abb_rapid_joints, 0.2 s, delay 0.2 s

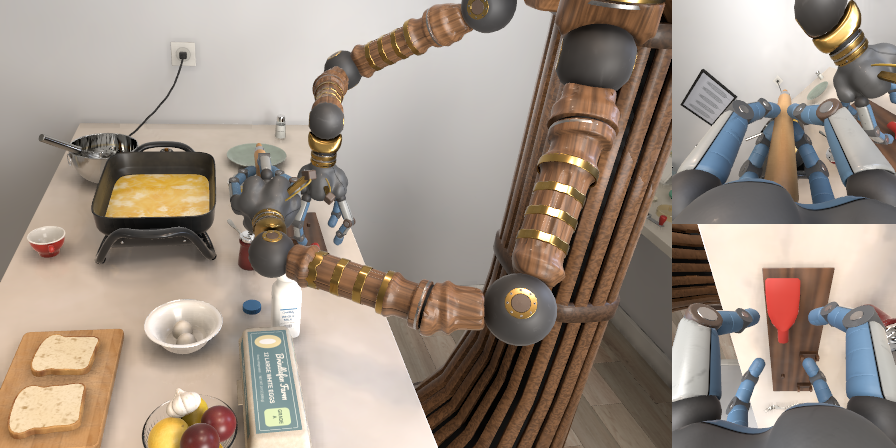R joints 47 60 -108 123 55 -93 124, 483 -92 91, 0 0 -100, 72 -70 0, 98, tips 0 -59 179, 59 0 179, 0 59 179, -59 0 179. L joints 63 45 -93 96 140 -57 -1, 628 19 298, 0 -100 8, -100 0 0, 21, tips 0 20 178, 21 0 179, 0 -20 179, -20 -1 178. Torso joints 546. Base. Camera 704 1191 844, -18 -85 -49, -98 16 8
T_ROB_R: MoveAbsJ [46.9,59.8,-107.6,122.7,55.1,-93.1,123.8], vmax, fine, tool0;
T_ROB_R: g_MoveTo 97.9;
T_ROB_R: Set_thumb [0.0,-58.8,178.7];
T_ROB_R: Set_index [58.8,0.2,178.8];
T_ROB_R: Set_middle [0.0,58.7,179.1];
T_ROB_R: Set_ring [-58.8,-0.2,178.8];
T_ROB_L: MoveAbsJ [62.9,45.1,-93.2,95.5,139.5,-56.5,-1.3], vmax, fine, tool0;
T_ROB_L: g_MoveTo 21.0;
T_ROB_L: Set_thumb [0.0,20.2,178.4];
T_ROB_L: Set_index [20.6,-0.1,179.3];
T_ROB_L: Set_middle [0.2,-20.4,178.5];
T_ROB_L: Set_ring [-20.0,-0.6,178.3];
Set_torso [546.0];
Set_base [0.0,0.0,0.0];

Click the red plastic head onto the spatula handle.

T_ROB_R: MoveAbsJ [47.3,59.3,-108.4,122.0,54.3,-92.4,123.3], vmax, fine, tool0;
T_ROB_R: g_MoveTo 97.8;
T_ROB_R: Set_thumb [0.0,-59.2,178.7];
T_ROB_R: Set_index [58.9,0.2,178.7];
T_ROB_R: Set_middle [0.0,58.4,179.0];
T_ROB_R: Set_ring [-59.1,-0.2,178.9];
T_ROB_L: g_MoveTo 6.5;
T_ROB_L: Set_thumb [0.0,8.5,172.3];
T_ROB_L: Set_index [2.5,-1.3,169.7];
T_ROB_L: Set_middle [1.8,-0.4,166.6];
T_ROB_L: Set_ring [-3.1,-3.0,169.3];
Set_base [0.1,0.0,0.0];
